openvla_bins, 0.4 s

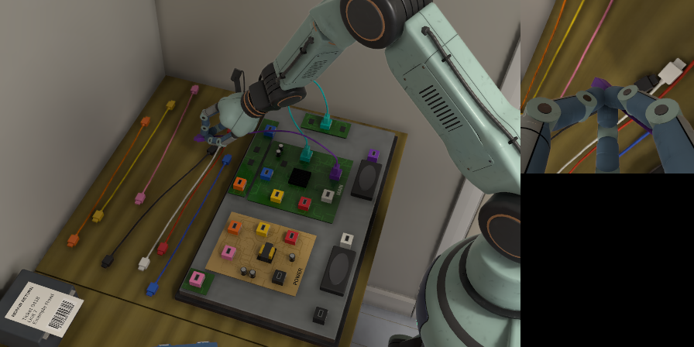R -111 -87 1399, -62 34 70, 73 57 37, 0, tips 0 -9 147, 7 1 147, -4 3 147. Base. Camera 1907, 0 -65 -76

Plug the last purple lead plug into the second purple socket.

147 82 71 72 143 196 0 128 128 128 128 128 128 128 128 128 128 128 128
